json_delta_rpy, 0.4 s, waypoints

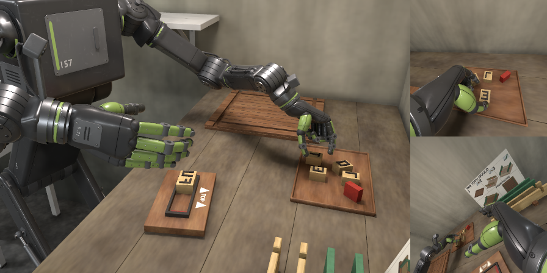R 536 -170 298, 10 97 -23, 99 -13 -11, 96, tips 15 -12 123, 21 106 124, 4 106 125, -13 107 122, -28 104 102. L 635 289 81, 35 -32 -88, -67 -74 1, 33, tips 15 -13 125, 15 -80 125, 6 -43 74, -10 -41 66, -21 -39 59. Base. Camera 923 -562 538, -55 71 -44, 80 61 0

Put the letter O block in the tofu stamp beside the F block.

{"right": {"position": {"x": 0.1, "y": 0.1, "z": -0.4}}, "left": {"position": {"x": 51.3, "y": 64.9, "z": -19.4}, "rotation": {"roll": 0.1, "pitch": -0.2, "yaw": 4.7}, "thumb": {"thumb_x": -0.1, "thumb_y": 0.2, "thumb_z": 0.0}, "index": {"index_x": 0.0, "index_y": -0.5, "index_z": 0.0}, "middle": {"middle_x": 0.0, "middle_y": -0.5, "middle_z": -0.7}, "ring": {"ring_x": 0.0, "ring_y": 0.0, "ring_z": -0.1}, "little": {"little_x": 0.3, "little_y": 0.0, "little_z": 0.2}}, "base": {"forward": 0.0, "left": 0.1, "turn_left": 0.0}}
